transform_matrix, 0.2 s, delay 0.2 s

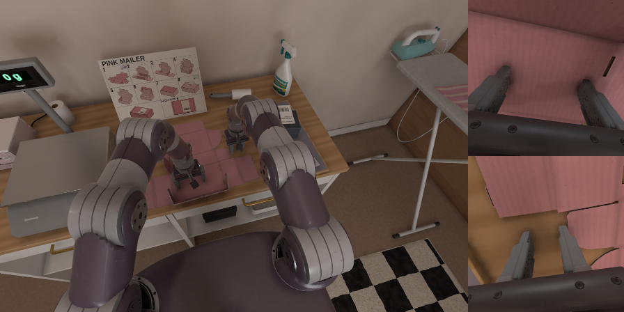R 594 -190 839, -1 0 -100, -2 100 0, 36. L 490 34 835, 1 0 -100, -3 100 0, 93. Base. Camera 39 -20 1675, 52 -15 -84, -27 -96 0
right matrix: -1.000 -0.023 -0.014 0.594 -0.023 1.000 0.001 -0.190 0.014 0.001 -1.000 0.839; gripper: 0.036
left matrix: -0.999 -0.031 0.007 0.490 -0.031 1.000 0.000 0.034 -0.007 0.000 -1.000 0.835; gripper: 0.093
base: 0.000 0.000 0.000

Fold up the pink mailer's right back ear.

right matrix: -1.000 -0.023 -0.010 0.596 -0.023 1.000 0.000 -0.182 0.010 0.000 -1.000 0.830
left matrix: -1.000 -0.030 0.006 0.490 -0.030 1.000 -0.004 0.035 -0.006 -0.004 -1.000 0.825; gripper: 0.094
